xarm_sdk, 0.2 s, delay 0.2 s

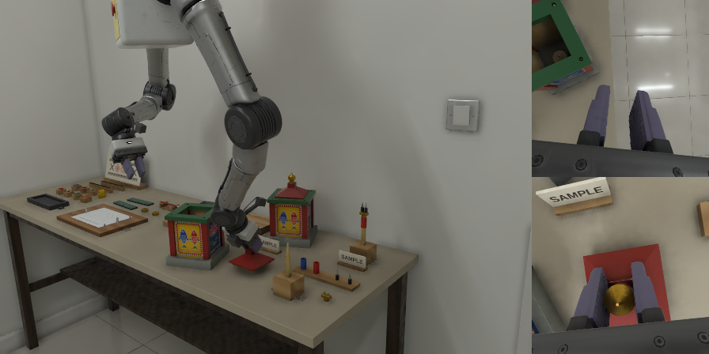R 233 -97 74, 52 31 -80, 51 -86 0, 25. L -73 65 293, 19 -56 -81, -95 -32 0, 24. Base. Camera -146 -1347 610, 31 92 -24, 94 -33 -3
right.set_servo_cartesian([233.1, -97.2, 73.5, -179.8, -36.9, 30.4])
right.set_gripper_position(229)
left.set_servo_cartesian([-72.6, 65.3, 293.4, -179.8, -36.0, -71.7])
left.set_gripper_position(217)
base.move(0.0, 0.0, 0.0)

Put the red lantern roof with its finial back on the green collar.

right.set_servo_cartesian([224.9, -89.0, 158.1, -179.9, -36.7, 37.4])
right.set_gripper_position(0)
base.move(0.0, -0.1, 0.0)
